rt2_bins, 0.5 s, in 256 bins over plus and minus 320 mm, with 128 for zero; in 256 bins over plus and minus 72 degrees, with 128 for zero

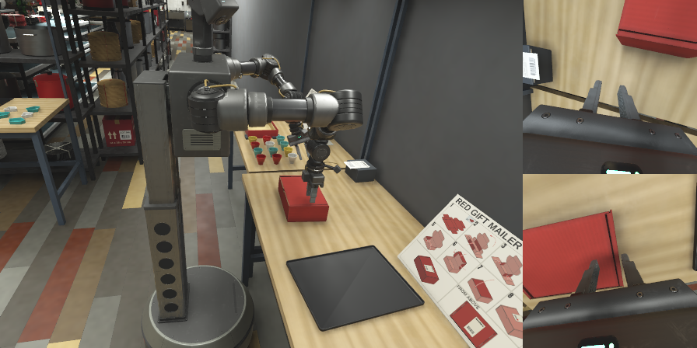R 466 -84 116, 1 0 -100, 0 -100 0, 41. L 527 249 135, 33 -22 -92, -94 1 -34, 30. Base. Camera 77 -1100 787, 15 86 -48, 99 -14 6

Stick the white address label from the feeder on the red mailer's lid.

0 130 137 131 128 128 128 190 179 144 126 112 92 127 185 128 128 128
